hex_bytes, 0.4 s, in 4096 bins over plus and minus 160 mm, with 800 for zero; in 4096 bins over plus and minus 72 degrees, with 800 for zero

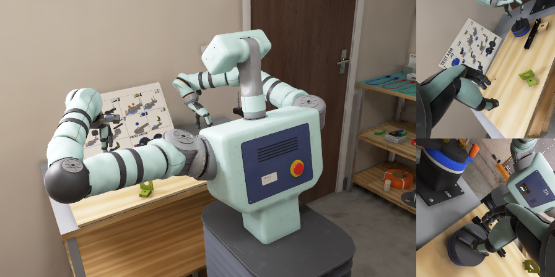R -48 570 1377, 1 100 -1, 64 -1 -77, 48, tips 13 9 104, 20 70 105, 6 69 105. L -336 463 1004, 0 100 0, 9 0 -100, 32, tips 12 -17 105, 20 -62 106, 6 -62 105. Base. Camera 692, -2 41 91, 100 5 0

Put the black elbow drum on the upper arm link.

6F58128D380E7FC72B69880080080080080080080080080080080080080080080097C800800800800800800800800800800800800
